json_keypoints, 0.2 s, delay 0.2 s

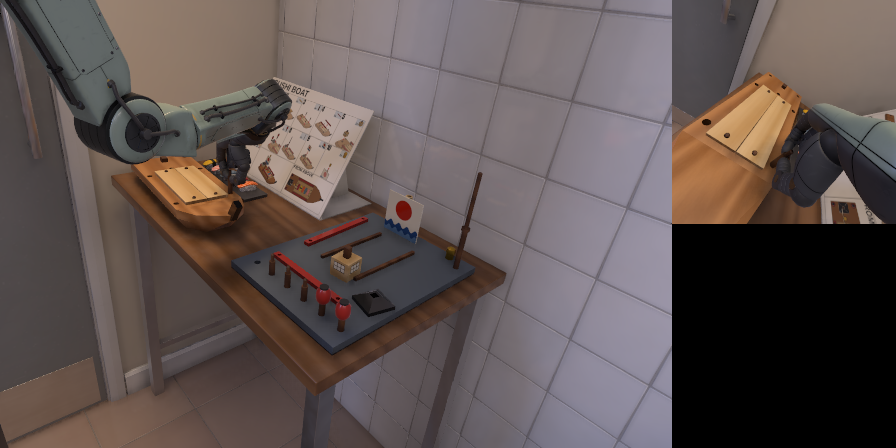R 425 404 919, -3 2 -100, -27 96 3, 1, tips 22 41 128, 25 68 131, 8 54 76, -14 51 67. Base. Camera 230 -644 1372, 38 80 -46, 92 -37 10
{"arm": {"points": [429.0, 401.6, 1039.4, 427.7, 394.2, 919.2, 422.2, 413.9, 919.8], "thumb": [22.4, 41.5, 128.2], "index": [24.8, 68.0, 130.6], "middle": [8.2, 54.2, 75.7], "ring": [-14.3, 51.4, 67.2]}, "base": [0.0, 0.0, 0.000]}

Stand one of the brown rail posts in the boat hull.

{"arm": {"points": [429.0, 402.1, 1025.4, 427.8, 394.9, 905.2, 422.4, 414.1, 905.8], "thumb": [23.0, 45.5, 126.5], "index": [25.5, 64.5, 128.2], "middle": [8.2, 53.8, 76.0], "ring": [-14.3, 51.4, 67.1]}, "base": [0.1, 0.0, 0.000]}
